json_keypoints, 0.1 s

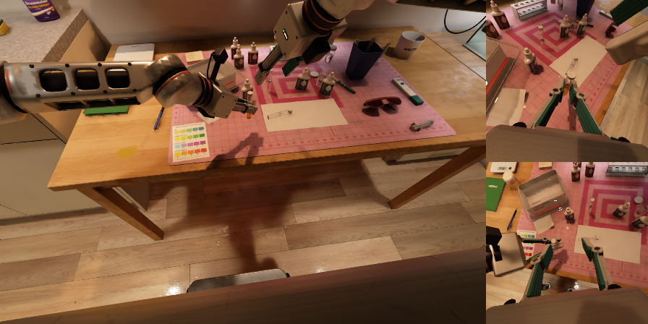R 618 -145 216, 49 19 -85, 35 -94 -1, 70. L 638 -89 98, 39 -66 -64, -86 -51 0, 12. Camera 177 -9 503, 55 -7 -83, -13 -99 0
{"right": {"points": [558.8, -167.4, 318.3, 602.4, -102.5, 216.9, 633.4, -186.6, 216.0]}, "left": {"points": [591.3, -10.2, 175.3, 624.5, -97.4, 98.2, 652.3, -81.0, 98.4]}}

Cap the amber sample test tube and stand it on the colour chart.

{"right": {"points": [556.3, -198.7, 328.7, 599.4, -134.1, 226.8, 630.2, -218.2, 226.0]}, "left": {"points": [584.7, 35.3, 171.3, 625.9, -47.5, 94.2, 643.1, -36.6, 94.3]}}
